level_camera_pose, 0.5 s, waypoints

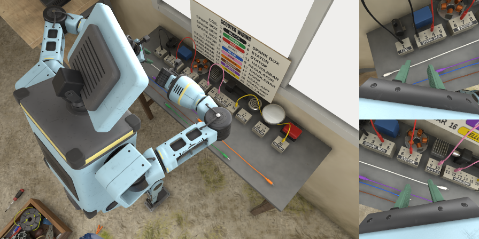R -82 1078 672, 30 87 38, 95 -23 -22, 44. L -263 1081 850, 37 88 31, 23 23 -94, 44. Base. Camera 1189, -9 91 41, 100 10 0
R480769418530587538595477478044 L434770462537588531523523406044 B500500500

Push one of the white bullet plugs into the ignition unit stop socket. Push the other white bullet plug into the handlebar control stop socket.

R486772404530595493592474530044 L416773473491595529470525408044
